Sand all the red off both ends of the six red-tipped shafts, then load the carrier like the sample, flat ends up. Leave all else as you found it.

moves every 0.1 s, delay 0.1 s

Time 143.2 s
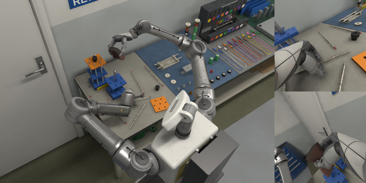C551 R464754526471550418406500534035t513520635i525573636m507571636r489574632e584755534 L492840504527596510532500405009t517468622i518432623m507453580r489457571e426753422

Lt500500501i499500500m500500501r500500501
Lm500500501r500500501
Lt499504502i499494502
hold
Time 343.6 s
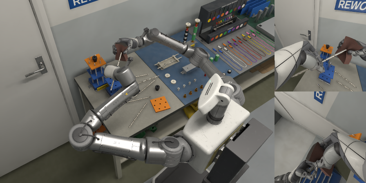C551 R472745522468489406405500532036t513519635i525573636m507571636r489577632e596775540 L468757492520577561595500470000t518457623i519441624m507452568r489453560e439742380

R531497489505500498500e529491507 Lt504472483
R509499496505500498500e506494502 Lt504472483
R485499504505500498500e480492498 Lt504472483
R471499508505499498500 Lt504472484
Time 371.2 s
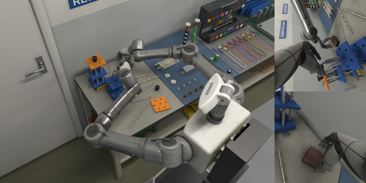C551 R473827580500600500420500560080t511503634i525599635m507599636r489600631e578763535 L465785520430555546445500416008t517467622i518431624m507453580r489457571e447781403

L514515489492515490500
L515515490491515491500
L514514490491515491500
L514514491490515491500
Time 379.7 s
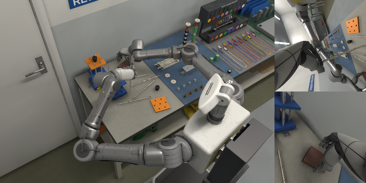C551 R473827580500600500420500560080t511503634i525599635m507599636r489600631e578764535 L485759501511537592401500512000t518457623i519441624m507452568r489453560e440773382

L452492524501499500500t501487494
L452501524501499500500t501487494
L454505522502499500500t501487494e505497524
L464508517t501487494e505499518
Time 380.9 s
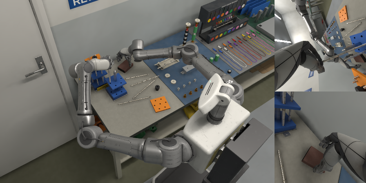C551 R473827580500600500420500560080t511503634i525599635m507599636r489600631e578763535 L453757516511534593401501511000t518457623i519441624m507452568r489453560e443771397

L502499500t501487494
Lt500487494
Lt500487494
Lt500487494
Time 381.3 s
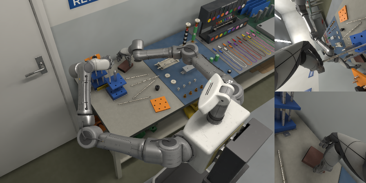C551 R473827580500600500420500560080t511503634i525599635m507599636r489600631e578763535 L454757516511534593401501511000t518457623i519441624m507452568r489453560e443771397

Lt500487494
L501501499t500487494
L501505499t500487494
L501508499t500487494
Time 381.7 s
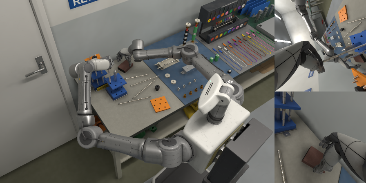C551 R473827580500600500420500560080t511503634i525599635m507599636r489600631e578763535 L453758516511534593401501511000t518457623i519441624m507452568r489453560e443771397

L501508499t500487494
L501506500t500487494
L502505500t500487494
L502503499t500487494
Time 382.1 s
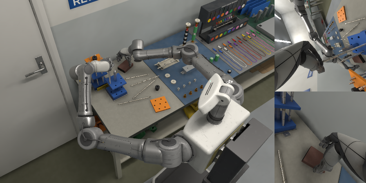C551 R473827580500600500420500560080t511503634i525599635m507599636r489600631e578763535 L453761516511534593401501511000t518457623i519441624m507452568r489453560e443773396

L502501499t500487494
Lt500487494
Lt500487494
Lt500487494
L501504499t500487494
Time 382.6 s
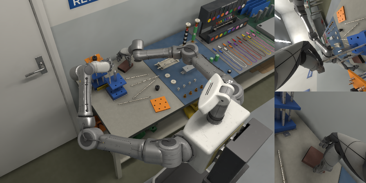C551 R473827580500600500420500560080t511503634i525599635m507599636r489600631e578763535 L453762516511534593401500511000t518457623i519441624m507452568r489453560e443774396

L501514499t500487494
L501525499t500487494
L502533499t500487494e503516497
L502535499t500487494
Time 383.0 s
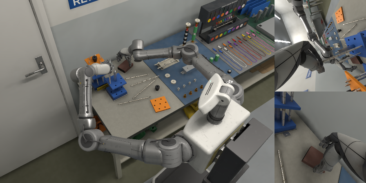C551 R473827580500600500420500560080t511503634i525599635m507599636r489600631e578763535 L453768516511534593401501511000t518457623i519441624m507452568r489453560e444778395

L501533499t500487494
L501528499t500487494
L501521499t500487494
L501516499t500487494
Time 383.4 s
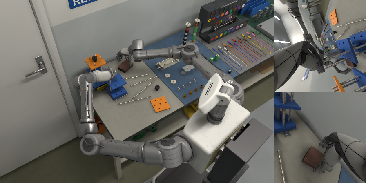C551 R473827580500600500420500560080t511503634i525599635m507599636r489600631e578763535 L453782516511534593401501511000t518457623i519441624m507452568r489453560e445785393

L502514500t500487494
L502511500t500487494
Lt500487494
Lt500487494
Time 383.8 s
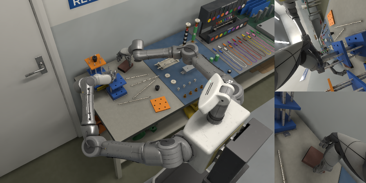C551 R473827580500600500420500560080t511503634i525599635m507599636r489600631e578763535 L454788516511534593401501511000t518457623i519441624m507452568r489453560e447789393

Lt500487494
Lt500487494
Lt500487494
Lt500487494
Rt500499500i499502500m499494499r500498500 Lt500487494
Rt499495501i496506501m498475490r499482497 Lt500487494
Rt498490500i493510500m499453467r499453478 Lt500487494
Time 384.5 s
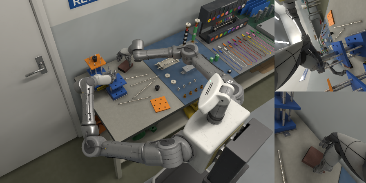C551 R473827580500600500420500560080t511503634i525599635m507598635r489600631e578763535 L454788516511534593401501511000t518457623i519441624m507452568r489453560e447789393

Rt498489499i493510499m501456451r500449457 L501499499t500487494
Ri495506498r502465446 Lt500487494
Lt500487494
Rm500498493r501498482 Lt500487494
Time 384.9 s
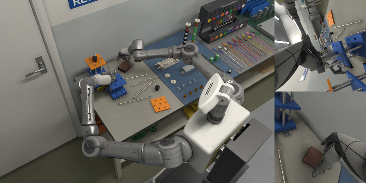C551 R473827580500600500420500560071t509491633i517610635m507547587r489544582e578763535 L453788516511534593401501511000t518457623i519441624m507452568r489453560e447789393

Rm500500495 Lt500487494
R504499498t501503501i499500500r500500498 Lt500490495i502509495
R515500494499503501500t501507501i500497500 Lt500497499i501503499
R529502490498505502500t502510501i500493500 Lt500501500i500499500
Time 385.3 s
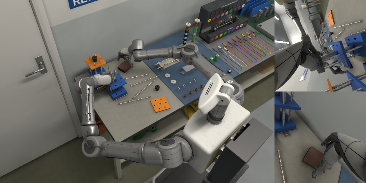C551 R474827580500600500420500560070t509491633i516608635m507547581r489543572e578763536 L453788516511534593401501511000t518457623i519441624m507452568r489453560e447789393

R543504486496507503500t502511500i500491500
R550504483496508503500t501509500i500490500e552501516 Lt500501500
R553504481495509503500t502508498i500490497e553501513 Lt500501500i500498500
R552505481495509504500t502509494i500489493e553503509 L501497499t499504500i499497500m500501502r500501502
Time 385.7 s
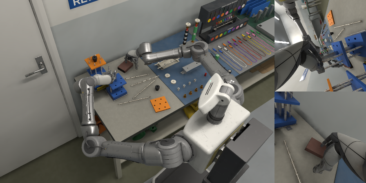C551 R488828575496600497426499567053t511503634i516599636m507547581r489544571e597764542 L454788516511534593401501511000t518458623i519440624m507452568r489453560e447789393

R552505481495509504500t502510491i500490490 L500490498t499507499i499494500m500501506r500503506
R552505481495509504500t502510490i500491491 L499480496t499509499i499492500m500502508r500503507
R553505481496509504500t502510493i500491494 L493471487t499506499i499495499m500501508r500502507e493484495
R552505481496509504500t502510497i501490498 L486469479i500498500m499500506r500501505
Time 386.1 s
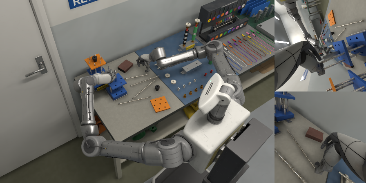C551 R511831567488599492437499577031t514517624i516583625m507547581r489544571e626766545 L453783515511534593401501511006t517465622i518432624m507453575r489456566e445785392

R546505482496508503500t501507499i501490500 L479479474
R537503485497506502500i501493500e533498495 L476491476r500500502
R522502491498503501500t501503500i501495500 L483499485m500500502
Rt501504500i501496500 L493500494
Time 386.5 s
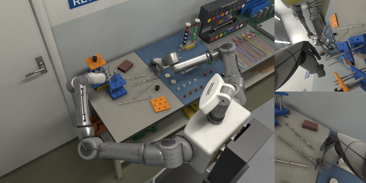C551 R527832561483598490444499583019t515525623i517573624m507547580r489544571e639766544 L446776507511534593401500511009t517467622i518431624m506453579r489457570e443782387

hold
Rt501505500
R501500499500501500500t500501499i500498499
R502504496500504500500t500504499i500495498m500500499r500500499
